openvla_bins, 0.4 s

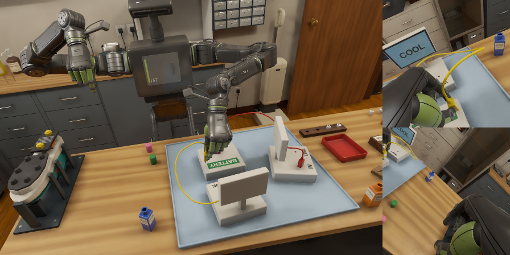R -335 -141 799, 10 82 57, 27 53 -80, 17, tips 15 24 124, 15 69 125, 7 44 74, -10 40 66, -21 39 59. L 53 85 758, -21 84 51, -20 -55 81, 4, tips 14 -34 124, 16 -61 125, 7 -44 65, -10 -42 57, -22 -41 52. Base. Camera 612, -9 -82 -57

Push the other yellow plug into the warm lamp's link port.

128 128 128 128 128 128 45 128 128 128 128 128 128 128 128 128 128 128 128 128 128 128 183 76 91 129 117 131 0 128 128 128 128 128 128 128 127 127 128 128 127 128 128 128 128 128 128
